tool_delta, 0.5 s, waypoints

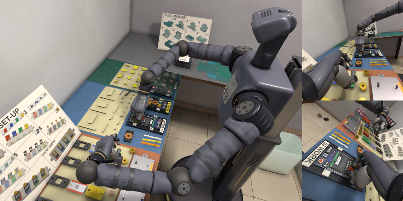R 27 784 764, 1 100 -2, -32 -1 -95, 5, tips 18 33 106, 18 61 108, 6 43 72, -10 41 61, -22 39 56. L -59 721 523, 46 78 43, 20 38 -90, 4, tips 18 -34 107, 18 -61 108, 6 -43 73, -10 -40 66, -21 -39 59. Base. Camera 790, 7 65 76, 99 -10 0

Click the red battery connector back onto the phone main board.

R500499493500500500501t500500500i500500500m500500502r500500504l500499503 Lt500500500i500500500m500499499r500500500l500500500
